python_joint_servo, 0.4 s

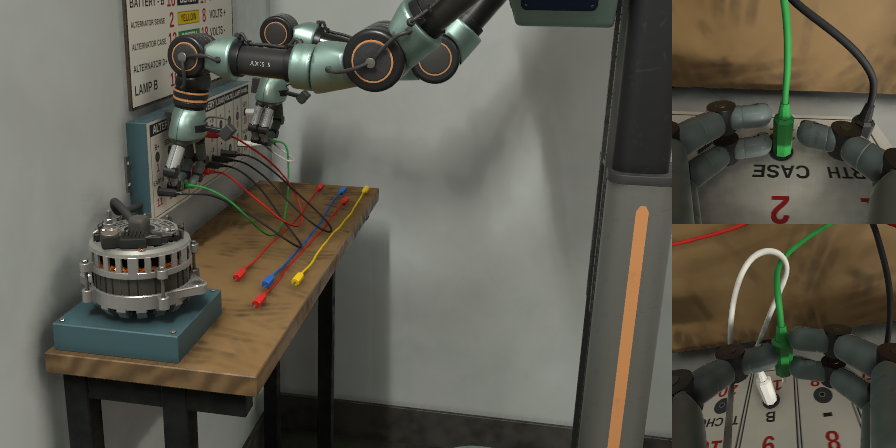R joints 31 -9 72 -10 -95 -81, 611 -176 146, 15 -3 -99, 12 99 -1, 6, tips 0 -12 130, 12 11 131, -12 11 131. L joints 43 -8 51 -6 -85 -86, 661 162 130, 14 0 -99, 1 100 0, 16, tips 0 17 128, 12 -16 130, -12 -16 130. Torso joints 819. Base. Camera 101 1460 501, 20 -93 -30, -98 -22 1
right.servo_j([0.547, -0.157, 1.264, -0.174, -1.666, -1.407])
right.gripper.move(0.006)
right.move_thumb(0.000, -0.012, 0.130)
right.move_index(0.012, 0.011, 0.131)
right.move_middle(-0.012, 0.011, 0.131)
left.servo_j([0.745, -0.136, 0.883, -0.110, -1.483, -1.495])
left.gripper.move(0.016)
left.move_thumb(0.000, 0.017, 0.128)
left.move_index(0.012, -0.016, 0.130)
left.move_middle(-0.012, -0.016, 0.130)
torso.move(0.819)
base.move(0.000, 0.000, 0.000)

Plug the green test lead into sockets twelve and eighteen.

right.servo_j([0.535, -0.171, 1.290, -0.216, -1.705, -1.165])
right.gripper.move(0.000)
right.move_thumb(0.000, 0.005, 0.117)
right.move_index(0.012, -0.004, 0.122)
right.move_middle(-0.012, -0.005, 0.122)
left.servo_j([0.743, -0.135, 0.885, -0.108, -1.483, -1.496])
left.move_thumb(0.000, 0.018, 0.129)
left.move_middle(-0.012, -0.015, 0.130)
